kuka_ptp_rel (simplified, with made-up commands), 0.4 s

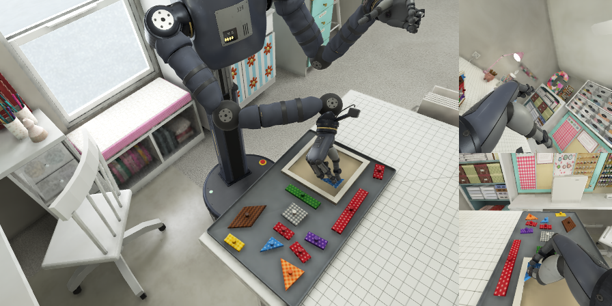R joints 48 -6 -66 66 -10 -106 151, 619 4 62, 62 3 -79, 6 -100 1, 0, tips 16 32 125, 18 48 125, 6 43 69, -10 41 60, -21 40 55. L joints 17 21 18 127 74 -54 53, 510 222 433, 31 -95 5, -91 -31 -29, 96, tips 15 12 123, 21 -106 124, 4 -106 125, -13 -107 122, -28 -104 102. Torso joints 847. Camera 957 -444 794, -63 26 -74, 51 85 -14

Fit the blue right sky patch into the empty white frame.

R: PTP_REL {A1 1.63, A2 -1.68, A3 -5.63, A4 -7.47, A5 6.13, A6 1.13, A7 8.69}
L: PTP_REL {A1 -0.12, A2 -0.05, A3 0.02, A4 0.02, A5 0.04, A6 0.04, A7 -0.12}
